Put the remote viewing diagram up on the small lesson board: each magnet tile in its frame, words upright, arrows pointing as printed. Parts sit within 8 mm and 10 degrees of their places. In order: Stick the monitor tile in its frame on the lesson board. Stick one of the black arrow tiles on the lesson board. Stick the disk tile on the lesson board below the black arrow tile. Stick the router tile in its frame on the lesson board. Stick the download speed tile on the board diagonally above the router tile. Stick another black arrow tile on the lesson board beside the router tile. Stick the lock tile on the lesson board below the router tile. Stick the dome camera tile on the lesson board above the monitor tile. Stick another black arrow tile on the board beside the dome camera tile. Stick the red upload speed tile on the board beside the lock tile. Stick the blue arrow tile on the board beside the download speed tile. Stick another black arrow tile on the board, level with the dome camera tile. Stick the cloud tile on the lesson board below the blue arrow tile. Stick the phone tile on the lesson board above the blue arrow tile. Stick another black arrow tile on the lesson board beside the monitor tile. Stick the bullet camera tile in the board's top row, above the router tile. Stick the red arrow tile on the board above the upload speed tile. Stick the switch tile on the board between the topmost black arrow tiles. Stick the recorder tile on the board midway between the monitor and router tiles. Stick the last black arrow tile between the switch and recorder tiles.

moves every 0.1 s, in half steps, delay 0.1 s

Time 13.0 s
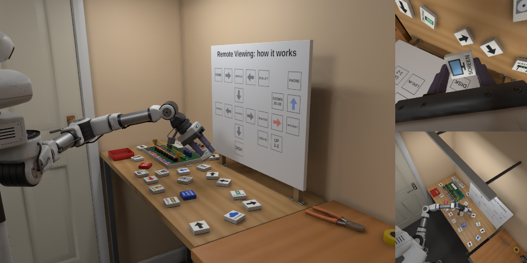C513 R509599568564577496440553560049e382572575

R499458547490476470500
R502458546490476470500
R501460548490476470500
R501460548490478470500
R501464543491480473500
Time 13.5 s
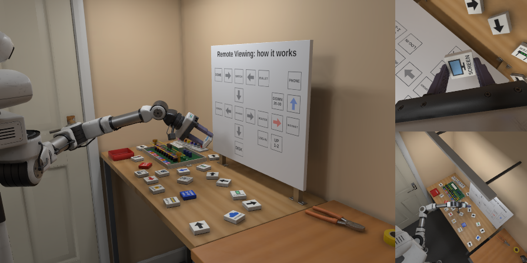C513 R510587581583555507447575539049e373576576

R499470536492482477500
R501478526495486485500
R502484518497492490500
R501494509498496495500
R499498504499498497500
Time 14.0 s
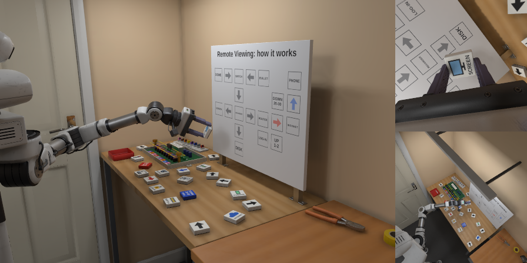C513 R510579590590541516456586527049e370580577

R500500500
hold
R500498500
R501492509498494493500
R501482520495490485500
